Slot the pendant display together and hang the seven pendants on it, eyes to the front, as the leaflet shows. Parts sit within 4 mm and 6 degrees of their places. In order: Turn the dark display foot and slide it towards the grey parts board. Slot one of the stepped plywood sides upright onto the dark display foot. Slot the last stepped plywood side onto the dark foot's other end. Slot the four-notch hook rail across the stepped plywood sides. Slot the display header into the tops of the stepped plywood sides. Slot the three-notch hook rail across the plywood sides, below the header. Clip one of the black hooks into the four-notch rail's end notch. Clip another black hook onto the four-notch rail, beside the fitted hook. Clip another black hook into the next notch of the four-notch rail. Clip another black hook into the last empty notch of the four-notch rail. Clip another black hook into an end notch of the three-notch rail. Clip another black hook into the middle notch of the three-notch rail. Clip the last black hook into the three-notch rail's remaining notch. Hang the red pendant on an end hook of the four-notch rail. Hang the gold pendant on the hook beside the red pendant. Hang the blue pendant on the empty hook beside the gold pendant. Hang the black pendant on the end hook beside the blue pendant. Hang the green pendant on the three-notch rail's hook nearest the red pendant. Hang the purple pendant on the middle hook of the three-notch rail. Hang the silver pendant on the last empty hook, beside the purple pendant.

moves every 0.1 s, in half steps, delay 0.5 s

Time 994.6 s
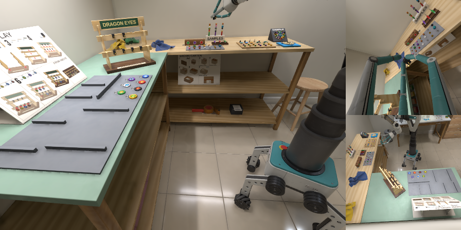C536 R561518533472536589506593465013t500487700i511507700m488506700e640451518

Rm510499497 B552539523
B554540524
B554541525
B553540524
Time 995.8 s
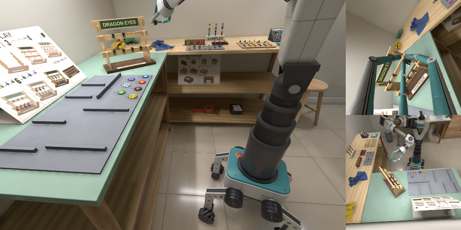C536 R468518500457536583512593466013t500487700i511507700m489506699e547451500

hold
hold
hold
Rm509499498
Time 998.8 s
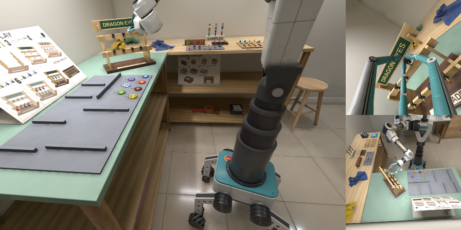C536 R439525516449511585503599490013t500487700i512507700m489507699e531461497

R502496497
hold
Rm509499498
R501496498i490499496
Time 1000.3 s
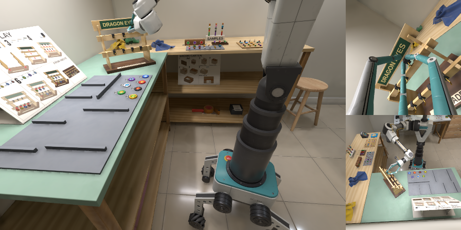C536 R439525516451510587503599490013t500487700i511506699m488507700e530462496

hold
hold
hold
hold
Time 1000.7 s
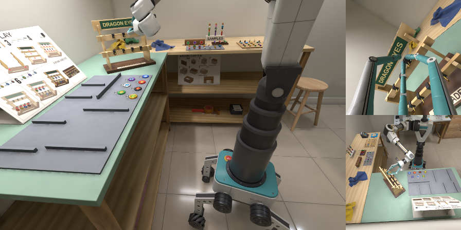C536 R439528515453510588502599490013t500487700i511507700m489507700e528464495

R501496498t500495500i497503498m505502497
Rt500492500i500505498m502504498
R501494498t500494500i501506498m501504498
R499494497i501506499m500504499
R501494496i502506500m499504500
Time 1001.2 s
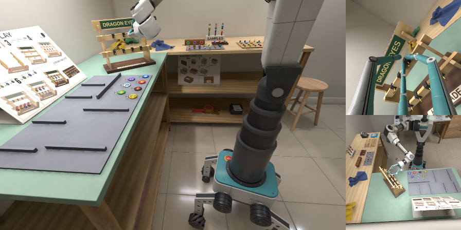C536 R439530515453510588502599490013t500487700i511505700m488506700e528465495

R501494496i503506501m498503501
Ri504506502m497503501
R503494495i504505502m496502501
R510488482i504505502
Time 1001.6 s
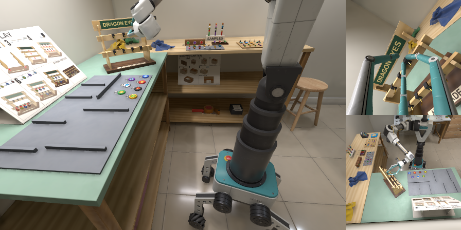C536 R439529516453510588502599490020t500480700i513508697m488509697e528465495

R516482470i504504502m497501501
R520476460i504503501m498499501
R521474461i501498500
R516482470i499496500
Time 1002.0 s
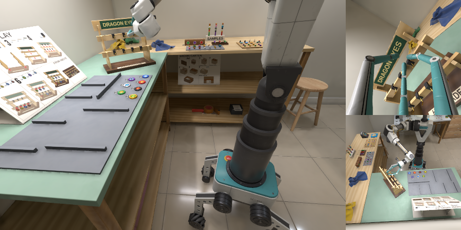C536 R439528515453510588502599490025t500480700i515510698m485511698e528464495

R510488482m500499500
hold
hold
hold
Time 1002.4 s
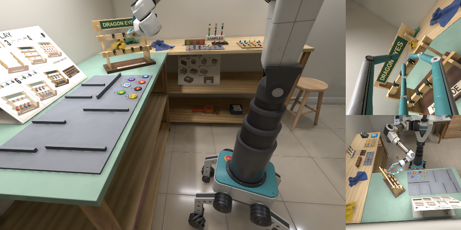C536 R441526511453510588503599490030t500480700i519514700m482511699e528462494

R506490487e497492493
R513486477
R515482471
R515482471
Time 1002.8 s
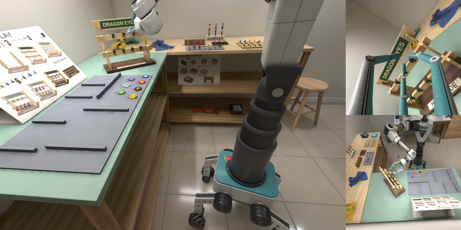C536 R442525509453510588502599490028t500480700i517510700m482510699e528462494

R511486481
hold
hold
hold
hold
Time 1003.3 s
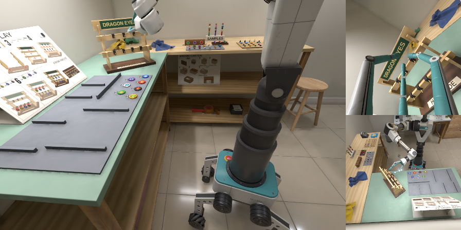C536 R444523506453510588502599490028t500480700i517510700m482510699e527460492

Rt500496501i504502501m497502501
Rt500478505i519511505m481511505
Rt500454505i542524505m458524505
Rt500445500i554531499m446531499
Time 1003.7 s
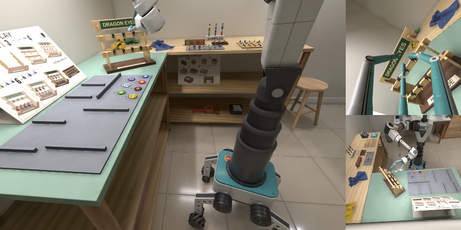C536 R445522505453510588503599490028t500480700i517510700m482510699e527459492

Rt500451494i544525494m457525494
hold
hold
Rt500497500
hold
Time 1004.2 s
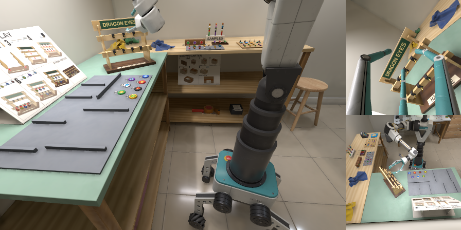C536 R445522505453510588502599490125t500432705i560535705m440535705e527459492

R500500493499500497500t500507500i495497500m506497500
R500502486497498491500t500512500i490495500m511494500
R500506476491494482500t500511500i490494500m511494500
R498510464486492471500t500511500i490494500m510494500
R497518452480488458500t500511500i490494500m511494500
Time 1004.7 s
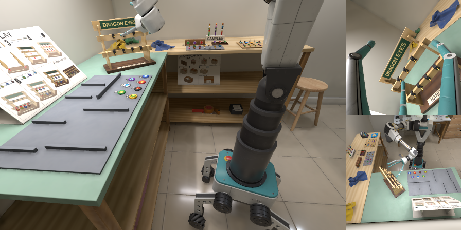C536 R445522505453510588502599490175t500403700i583548699m417548699e527459492

R496526435477484445500t500511500i490494500m511494500
R496532420475480434500t500511500i490494500m511494500
R499538410472476428500t500511500i490494500m511493500
R500542403472472423500t500511500i490494500m511493500e494494491
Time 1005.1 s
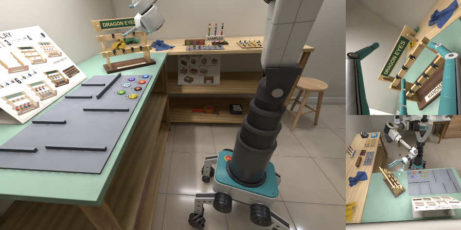C536 R445524502452517586510599486149t500419700i571541700m431540699e528458492

R502544402472466423500t500511500i490494500m511494500e492496490
R504546401473460426500t500511500i490494500m511494500
R508548404474454429500t500511500i490494500m511494500
R510550407473450433500t500511500i490494500m510494490
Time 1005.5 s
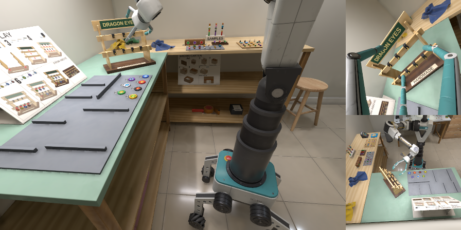C536 R444531491455543578543588477117t500434700i557533700m446532699e529456492

R511550413473444436500t500512491i490494490m510494479
R513552417473440440500t500512480i489494480m510494471
R514552420473436443500t500512471i490495471m503498487
R517554422473432448500t500505486i497499487m502499490
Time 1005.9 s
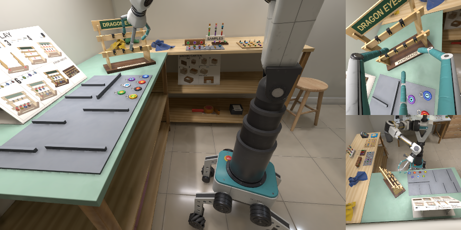C536 R445540475464569563577559478086t500449700i544525700m460523699e527456490

R519556423472430452500t500504489i498499489
R519558426472426456500t500502500i498499500m503498495
R521560430473424462500t500501495i499499495m500500499
R522558433474424468500t500501499i499499499m502498499
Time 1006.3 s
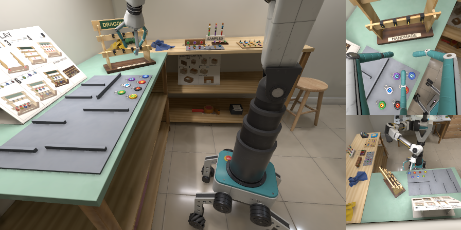C536 R448550461475587542596528499051t500467678i528516678m474515672e526461491

R522558435476426471500t500504498i495497498m506497498
R521554441477432477500t500500499i500500499m499500500
R519548450479442481500m497502501
R516538462484454484500
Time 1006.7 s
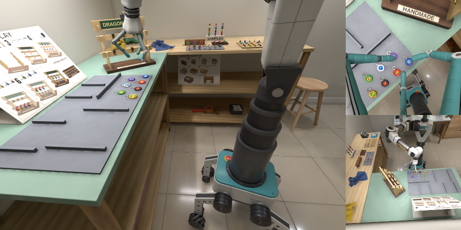C536 R451560448486597521594506534046t500470670i525515670m475514667e524469492

R512526472490466490500
R508516481495478494500
hold
R502502494498496499500
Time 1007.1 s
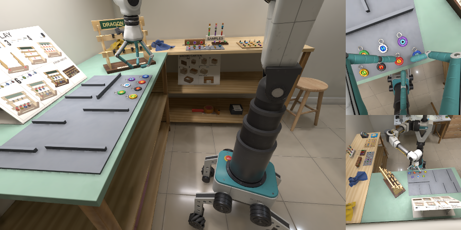C536 R455569438495600506575500566044t500471667i524514668m476514667e522478493

R502500497
hold
hold
hold
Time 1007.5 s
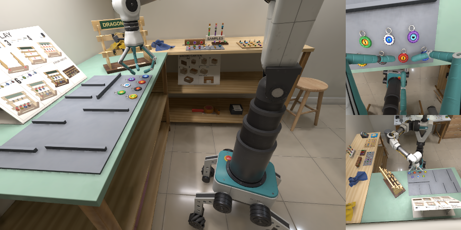C536 R457573434500600501564500576046t500470667i525514668m475515667e522482492

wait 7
R502512497
R504526498500502500500e498510499
R504544498500504500500
R506550499500506500500
R505548496
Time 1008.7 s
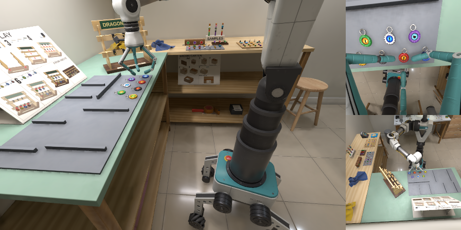C536 R457573434500600500564500577046t500470667i525514668m475515667e522482493

R504538498500504500500
R502530497
R502522497
R502514497
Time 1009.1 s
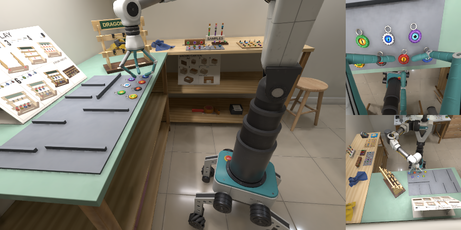C536 R457578434500600500565500576046t500470667i525514668m475515667e521484492

R501506498
hold
Rt500502500i497499500m502499500
Rt500508500i493496500m507496500
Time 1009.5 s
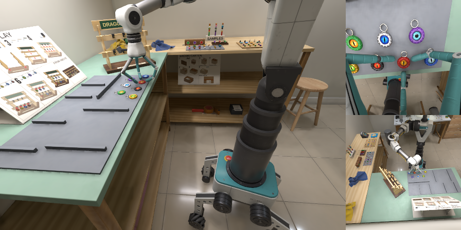C536 R458584434500600500567500575046t500470667i525514668m475515667e521487492

Rt500504500i498499500m502498500
Rt500507497i492495496m508495497
Rt500515492i482489490m518490490
Rt500522487i475485484m525486484
Rt500517490i478488487m522488487
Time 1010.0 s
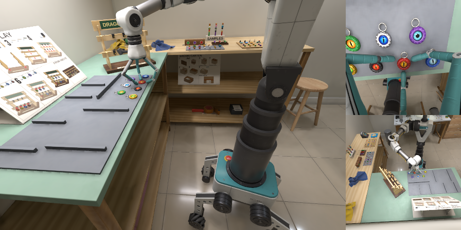C536 R458585434500600500567500575043t500472667i524514668m476514667e521488492

R501494498m522486487
R501488498t500518490i478487487
R499470497i477487486m523485486
R501452496t500519489m523485485
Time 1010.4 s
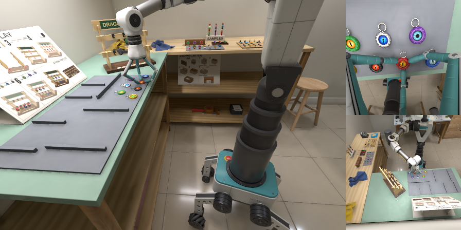C536 R458585434500600500567500574028t500480665i518510665m482510665e521488492

R501444496t500520488i476486485m524484484
R502448497
R503464499
R501478498t500519489i476487486m523484485
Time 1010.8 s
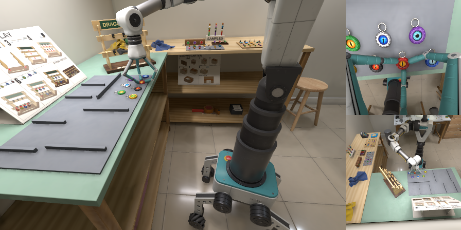C536 R458585434500600500567500575028t500480665i517510665m482511665e521487492

hold
Ri477487486
Rm523485485
Rt500518490
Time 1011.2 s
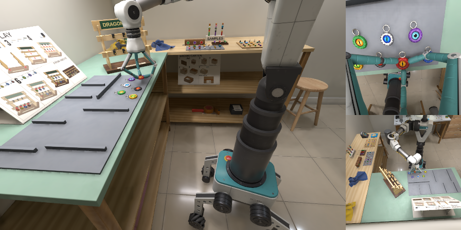C536 R457577434500600500567500575028t500480665i517510665m482511665e522484493

R500496500
R495490507504504505500
R489480517508508513500
R476468532513514523500
R465460548519520532500
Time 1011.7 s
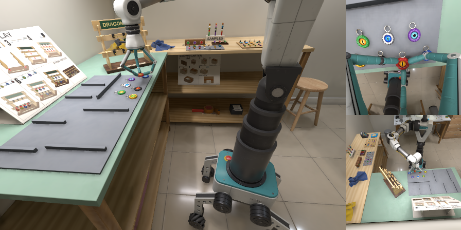C536 R457575434500600500567500575028t500480665i517510665m482511666e522483493

R451460566526528544500
R439462579533536554500
R428466591537544559500e503452492
R420468596540548561500e486458474
R415474597540552561500
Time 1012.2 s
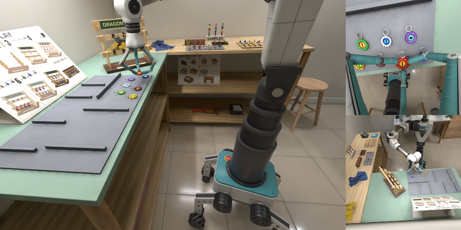C536 R455572438493600504570502571028t500480665i517510665m482511666e524479494

R411476595542556560500
R414480591541558557500
R415482585537556552500
R425488577532550546500i478488486m522484485
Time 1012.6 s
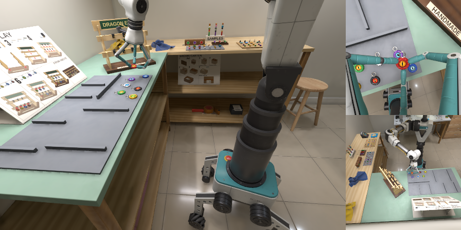C536 R443567452469592524581512558028t500480665i517510665m482511666e525472494

R437490568526544537500
R454494553520534528500
R469494539514524519500
R483498522
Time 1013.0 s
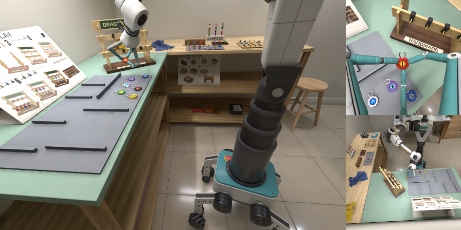C536 R429562469455572554589528536028t500480665i517510665m482511666e517471485

hold
R499498502502502504500
hold
hold
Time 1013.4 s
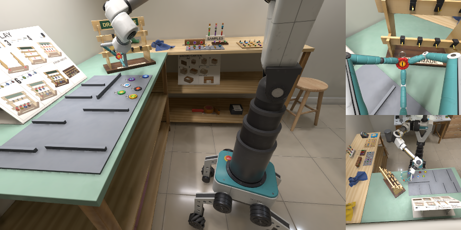C536 R419560481458555572589542520028t500480665i517510665m481511666e511477476

hold
hold
hold
hold
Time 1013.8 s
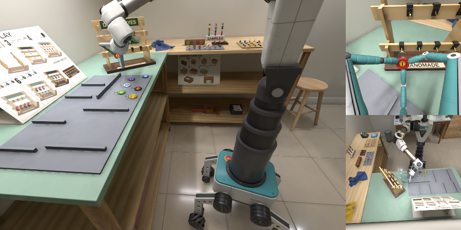C536 R417560483459552575588544518028t500480665i517510665m481511666e510478475

R494508508503500499500
R486518520506498499500
R482528526509498501500
R482528526509498501500
R485526521509498504500
R489520517508498506500
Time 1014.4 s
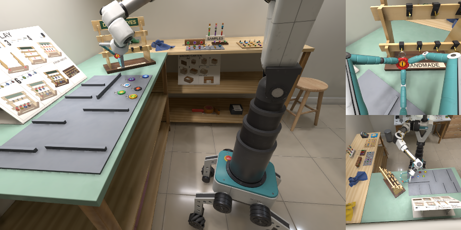C536 R417560483458551575588545518028t500480665i517510665m481511666e510478475

R495514511
R497504505503500502500
hold
hold
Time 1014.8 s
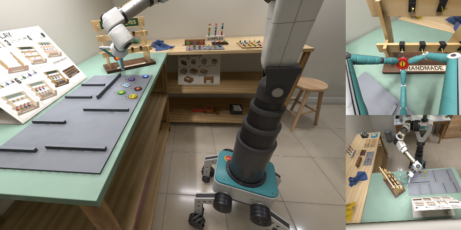C536 R414564488457548577587544521028t500480665i517510665m481511666e509482473

R502498497
hold
hold
hold
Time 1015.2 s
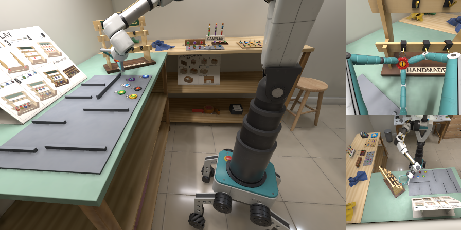C536 R413566490457545578586545522028t500479665i517510665m481511666e509484472

R501496498t500515492i481489488m519485487
Rt500506497i491495496m509493496
R500494500t500499500i500500501m500500501
R500492500i501501500m499501500
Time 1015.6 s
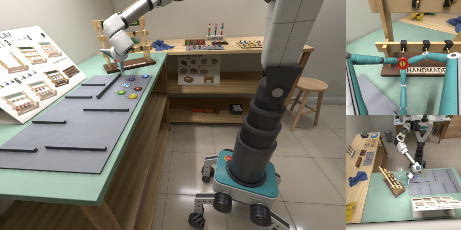C536 R413566489457545578586545522028t500479665i517510665m481511666e509484472

Rt500498500i502501500
Rt500497500i503502500m498502500
Rt500498500i503502500m498502500
R502496497i503502500m498501500
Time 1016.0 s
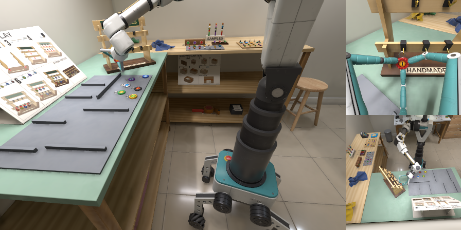C536 R413566489457545578586545522028t500479665i517510666m481510666e509484473

R511488483
R519480469
R523474460i502501500
R521474459t500499501i502501501m499501501
